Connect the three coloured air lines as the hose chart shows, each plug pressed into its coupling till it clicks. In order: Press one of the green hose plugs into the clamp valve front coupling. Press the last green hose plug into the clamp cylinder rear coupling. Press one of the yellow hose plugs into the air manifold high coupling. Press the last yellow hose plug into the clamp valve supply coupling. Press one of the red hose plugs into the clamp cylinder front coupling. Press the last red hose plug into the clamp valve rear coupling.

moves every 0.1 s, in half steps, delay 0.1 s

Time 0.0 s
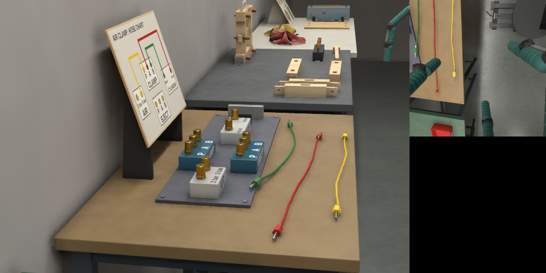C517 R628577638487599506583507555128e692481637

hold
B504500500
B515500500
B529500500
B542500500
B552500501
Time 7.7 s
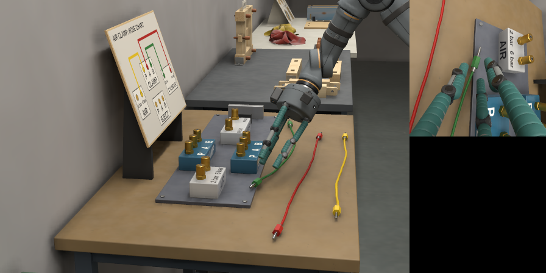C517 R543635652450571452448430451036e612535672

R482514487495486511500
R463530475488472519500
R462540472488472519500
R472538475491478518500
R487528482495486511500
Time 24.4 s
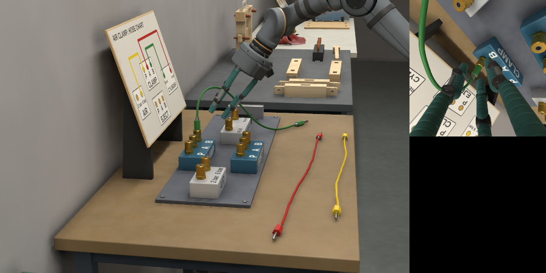C517 R517616715447584507584554493037e604537681

R581476570535486462500
R581484576532486458500
R578492581529486454500
R577498583528484453500
R574506584523482453500e476516530
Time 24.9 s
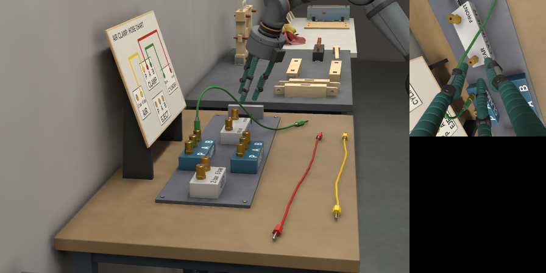C517 R538612735478594528597518518037e604533684

R572510585521482453500
R570516584518484451500
R567522585514484449500
R567530585511484447500
R564534583508484448500
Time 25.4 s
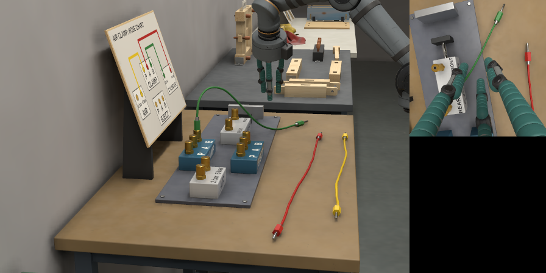C517 R557617758515590540590471533037e595539696

R559540579504486448500
R555546574501488449500
R547552566499490453500
R541554556496490458500e460554567
R532554543496492467500e469546558
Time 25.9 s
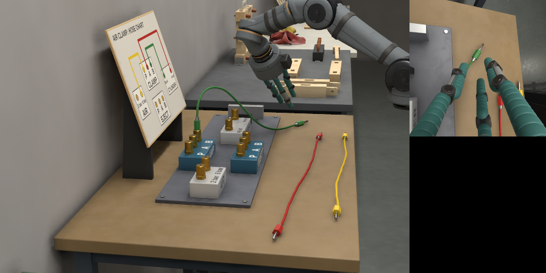C517 R571630776548576544563435543037e582554714

R524552532497496479500e480538544
R513532513498498490500
hold
hold
R500500500
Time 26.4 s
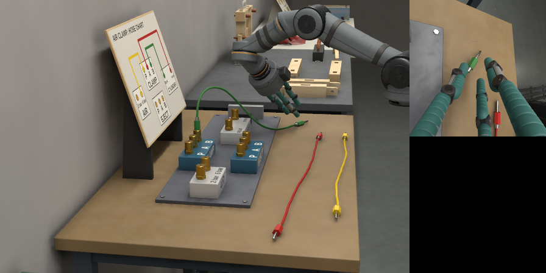C517 R574637780555571544555430545037e579559720

R503504504
R513520511506494492500
R524536519514488485500
R527542522514488485500
R523538521511492487500
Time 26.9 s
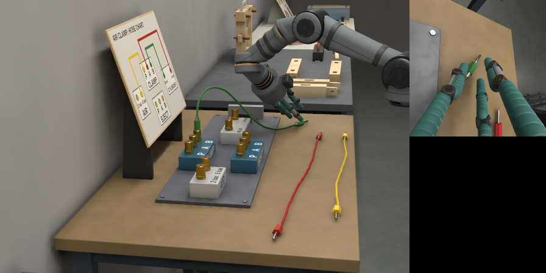C517 R579643784557563552547422542037e578564720

R517528515506496492500
R509518509503498499464
R503512504
R501512503500500500500
R499512506
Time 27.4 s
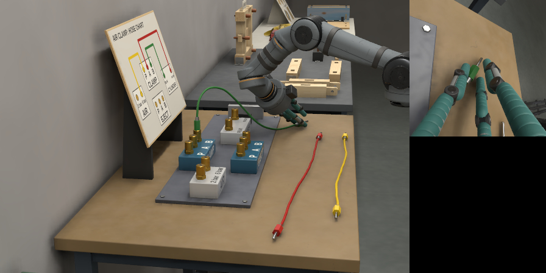C517 R581648785558559555543420541023e577567720

hold
hold
hold
hold
hold
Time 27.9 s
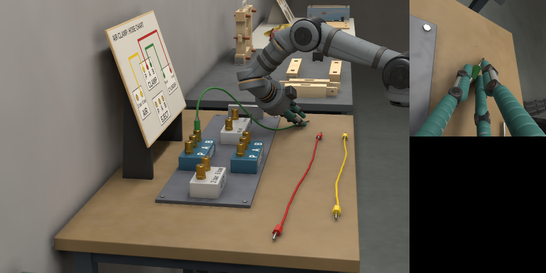C517 R581648786559559555543419541021e577568721

hold
hold
hold
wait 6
R498474499501500503500
R496442494503502508500
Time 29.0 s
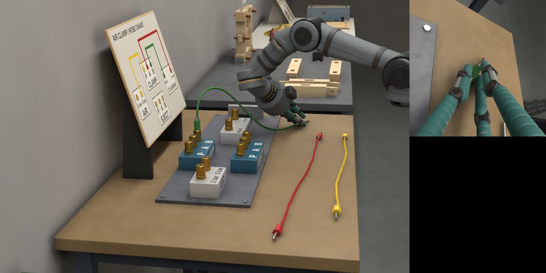C517 R581646786558559556543419540020e577566720

R492422480506508523500
R487420471509514536500
R479424462511520546500
R473430455511522550500e548428444
R467438445510524552500
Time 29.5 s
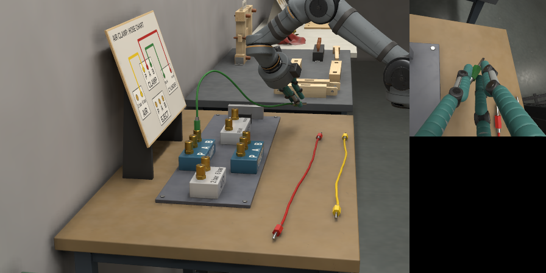C517 R576626778542573554574438526020e588544709

R462446438509526554500
R455456437507526553500
R451462437503526553500
R447468436501526552500
R444474434498526553500
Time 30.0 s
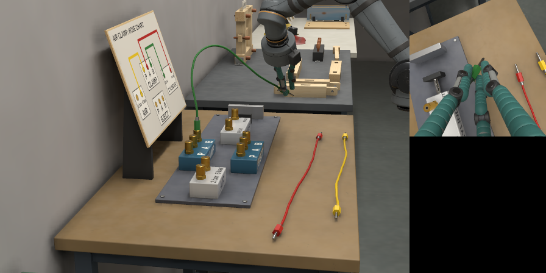C517 R564614760515584552598481502020e600531693

R442482433496528552500
R439484434494528553500
R435490434492528552500
R434494436490528551500
R429500440488528552500
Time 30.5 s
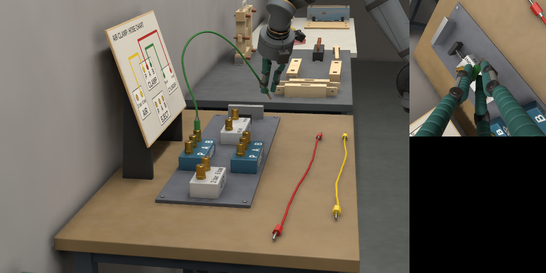C517 R547610742486587547592529475020e607527682

R425506445486528551500
R426514456483526547500
R428520471483522543500
R435524492487516534500e481526502
R446526509490510524500
